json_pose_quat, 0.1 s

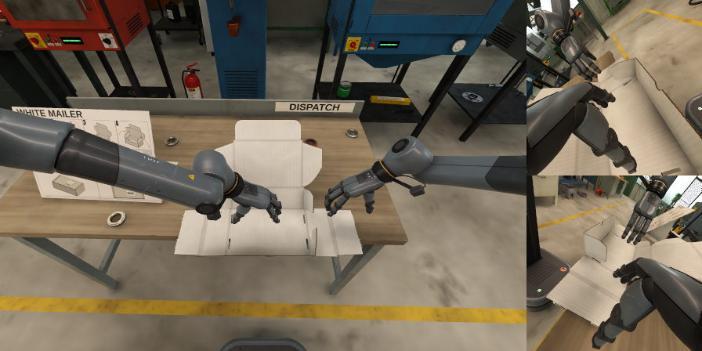R 491 -259 867, -15 0 -99, 0 100 0, 96, tips 17 -13 122, 29 106 123, 6 107 124, -18 107 121. L 452 21 887, -1 5 -100, -14 99 5, 96, tips 17 13 122, 29 -106 123, 6 -108 125, -18 -106 121. Base. Head 0 50. Camera 125 0 1461, 64 0 -77, 0 -100 0
{"right": {"position": [0.491, -0.259, 0.867], "rotation": [0.074, -0.001, -0.997, -0.001], "gripper": 0.096, "thumb": [0.017, -0.013, 0.122], "index": [0.029, 0.106, 0.123], "middle": [0.006, 0.107, 0.124], "ring": [-0.018, 0.107, 0.121]}, "left": {"position": [0.452, 0.021, 0.887], "rotation": [0.002, 0.068, -0.997, -0.025], "gripper": 0.096, "thumb": [0.017, 0.013, 0.122], "index": [0.029, -0.106, 0.123], "middle": [0.006, -0.108, 0.125], "ring": [-0.018, -0.106, 0.121]}, "base": [0.000, 0.000, 0.000], "head": [0.000, 0.872]}

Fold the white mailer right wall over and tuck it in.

{"right": {"position": [0.492, -0.260, 0.865], "rotation": [0.074, -0.001, -0.997, 0.000], "thumb": [0.017, -0.013, 0.121], "index": [0.029, 0.106, 0.124], "middle": [0.006, 0.107, 0.125]}, "left": {"position": [0.437, 0.021, 0.893], "rotation": [0.013, 0.146, -0.989, -0.030], "index": [0.029, -0.105, 0.124], "ring": [-0.018, -0.107, 0.121]}}
